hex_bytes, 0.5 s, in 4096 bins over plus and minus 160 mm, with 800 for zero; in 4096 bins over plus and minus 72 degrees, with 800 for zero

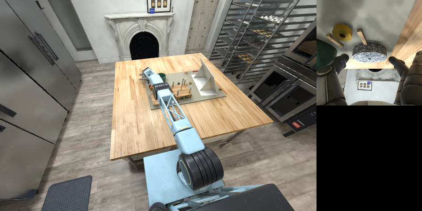R -118 845 1175, 0 74 68, -100 -2 2, 116, tips 0 -71 176, 30 125 157, 0 68 178, -30 123 158. Base. Camera 1793, 0 77 64, 100 0 0

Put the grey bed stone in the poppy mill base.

82B8048248007F98024448008327FF8008008008007DB8018007F480B800800800
